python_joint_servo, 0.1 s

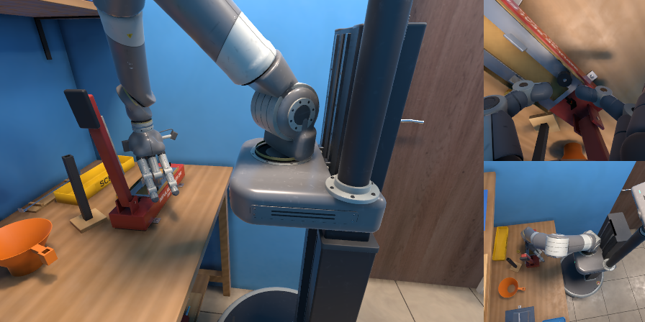R joints -34 40 -57 127 41 49 155, 462 -111 106, 0 0 -100, -67 75 0, 31, tips 0 -29 158, 30 122 159, 0 25 160, -30 124 157. Torso joints 811. Base. Camera 85 561 511, 11 -90 -43, -99 -12 -1
arm.servo_j([-0.586, 0.699, -0.990, 2.220, 0.709, 0.852, 2.697])
arm.gripper.move(0.031)
arm.move_thumb(0.000, -0.029, 0.158)
arm.move_index(0.030, 0.122, 0.159)
arm.move_middle(0.000, 0.025, 0.160)
arm.move_ring(-0.030, 0.124, 0.157)
torso.move(0.811)
base.move(0.000, 0.000, 0.000)

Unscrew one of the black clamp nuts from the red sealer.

arm.servo_j([-0.558, 0.724, -0.953, 2.222, 0.760, 0.824, 2.672])
arm.gripper.move(0.026)
arm.move_thumb(0.000, -0.026, 0.157)
arm.move_index(0.030, 0.124, 0.157)
arm.move_middle(0.000, 0.023, 0.160)
arm.move_ring(-0.030, 0.124, 0.158)
